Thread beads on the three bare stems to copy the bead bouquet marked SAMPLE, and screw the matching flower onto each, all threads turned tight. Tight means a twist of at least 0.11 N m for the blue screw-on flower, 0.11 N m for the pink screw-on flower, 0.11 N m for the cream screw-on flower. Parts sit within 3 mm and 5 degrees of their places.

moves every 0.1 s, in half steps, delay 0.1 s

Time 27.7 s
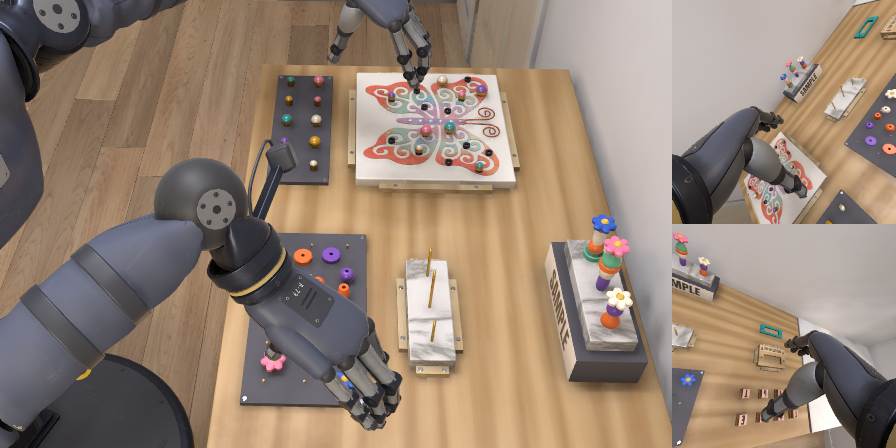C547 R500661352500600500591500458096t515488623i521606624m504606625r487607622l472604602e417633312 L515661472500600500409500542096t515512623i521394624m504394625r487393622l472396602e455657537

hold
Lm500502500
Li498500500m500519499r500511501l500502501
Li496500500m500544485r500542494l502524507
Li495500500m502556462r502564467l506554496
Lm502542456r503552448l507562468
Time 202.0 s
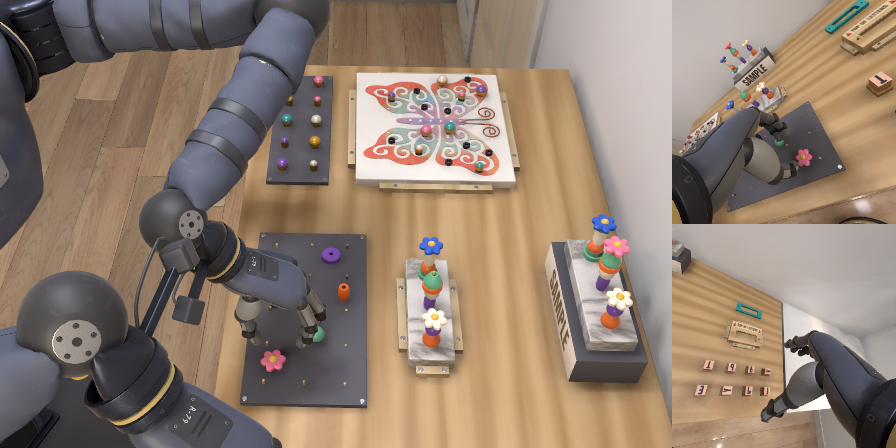C547 R481662324500600500591500458096t515488623i521606624m504606625r487607622l472604602e392636294 L483708395500600500400500493041t516481624i524426626m506425625r490460566l479460559e488635466

L492514494
L498508498500498500500
hold
hold
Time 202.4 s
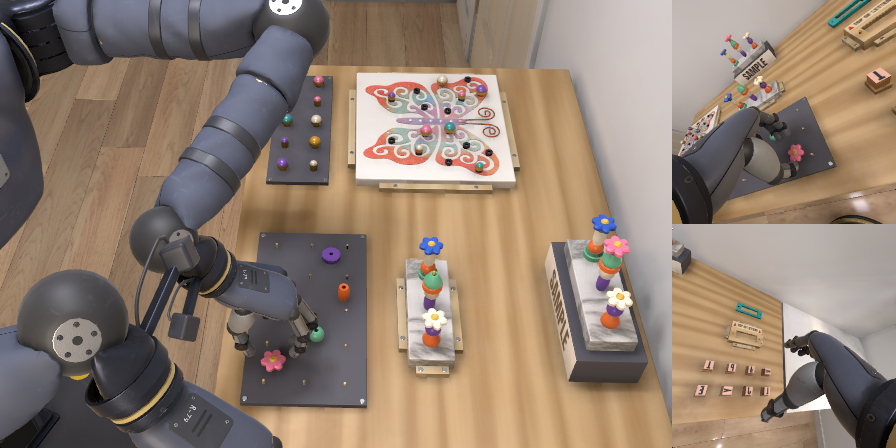C547 R481661324500600500591500458096t515488623i521606624m504606625r487607622l472604602e392636294 L481711394500600500401500489041t516481624i524426626m506425625r490460566l479460559e488638461

hold
L498510500
L498522500
L498528500
L500524500
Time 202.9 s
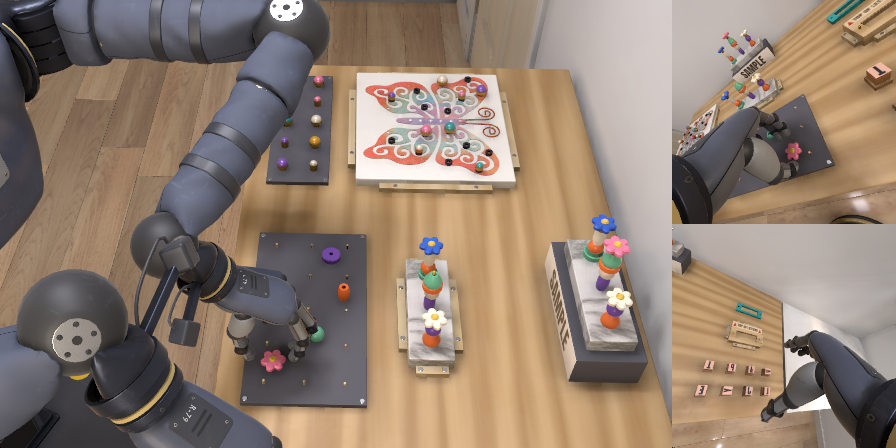C547 R481661324500600500591500458096t515488623i521606624m504606625r487607622l472604602e392636294 L481714394500600500401500489041t516481624i524426626m506425625r490460566l479460559e488639460

L500518500
L500512500t499496500i500505500m500504500
L500506500i500506500m500505500
L500504500t500496500i500506500m500505500
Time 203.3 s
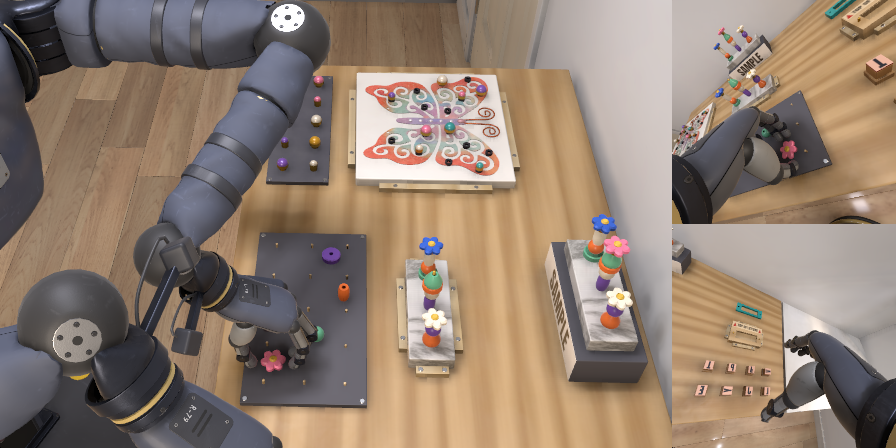C547 R481661324500600500591500458096t515488623i521606624m504606625r487607622l472604602e392636294 L481717394500600500401500489037t515479624i524428626m506427625r490460566l479460559e488642460

Lt500496500i500506500m500505500
Lt500496500i500506500m500505500
Li500506500m500505500
Lt500501500i500501500m500505500
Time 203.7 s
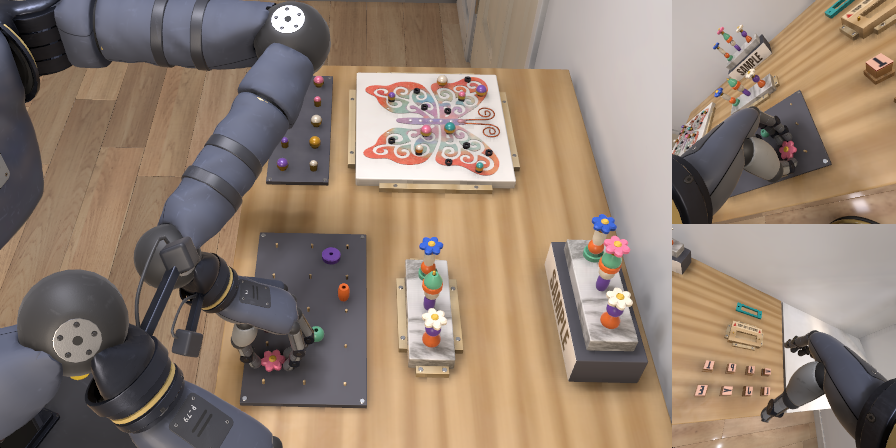C547 R481661324500600500591500458096t515488623i521606624m504606625r487607622l472604602e392636294 L481718394500600500401500489027t515476624i524434626m506433625r490460566l479460559e488642460

Lt500499500i499503499m500501500
L500494502t501493499i499505499m500502499
L500484502500498500500t501486497i499507498m500503498r500500497l500500497
L500470500500494500500t501488497i499505498e498480496
